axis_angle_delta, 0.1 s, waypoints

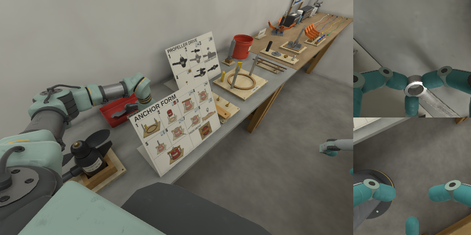R 390 -214 387, 34 19 -92, 20 -97 -13, 46, tips 0 -31 133, 27 16 132, -27 16 133. L 539 378 70, 15 -5 -99, 43 90 2, 20, tips 0 22 130, 14 -7 131, -15 -9 131. Base. Head 25 48. Camera 97 34 689, 60 28 -75, 42 -91 0

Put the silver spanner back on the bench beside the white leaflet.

right position: 0.0 0.0 0.0; gripper: 4.7; thumb: 0.0 0.0 0.0; index: 0.0 0.0 0.0; middle: 0.0 0.0 0.0
left position: 0.0 0.0 -4.5; rotation: -0.29 -0.96 0.05 0.2; gripper: 0.5; thumb: 0.0 -1.6 -1.2; index: -0.5 0.3 -0.2; middle: 1.2 1.9 -1.5
base: 0.0 0.0 0.0
head: -0.9 -0.2
